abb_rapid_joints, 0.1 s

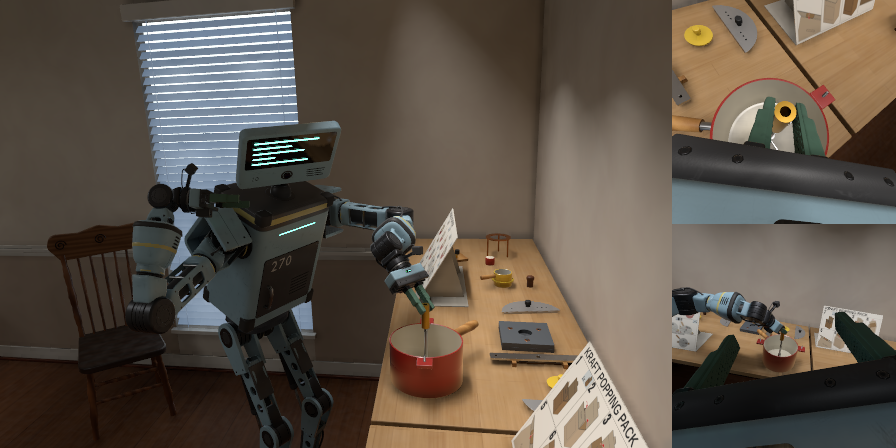R joints 60 64 50 140 -69 87 9, 255 -320 525, 81 58 -7, 57 -74 35, 110. L joints 109 6 -87 75 -133 65 63, 668 -60 220, 73 -20 -65, -26 -97 0, 21. Torso joints 464. Base. Camera 1367 -1214 838, -63 73 -27, 76 64 -5
T_ROB_R: MoveAbsJ [59.5,63.8,50.1,139.9,-69.4,86.8,9.0], vmax, fine, tool0;
T_ROB_R: g_MoveTo 110.0;
T_ROB_L: MoveAbsJ [108.8,6.1,-87.4,75.0,-133.5,65.1,62.7], vmax, fine, tool0;
T_ROB_L: g_MoveTo 21.3;
Set_torso [464.5];
Set_base [0.0,0.0,0.0];

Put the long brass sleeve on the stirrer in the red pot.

T_ROB_R: MoveAbsJ [59.5,63.8,50.0,139.9,-69.5,86.7,9.0], vmax, fine, tool0;
T_ROB_L: MoveAbsJ [107.5,6.1,-88.5,75.0,-134.9,63.9,63.9], vmax, fine, tool0;
T_ROB_L: g_MoveTo 0.0;
Set_base [0.1,0.3,0.0];
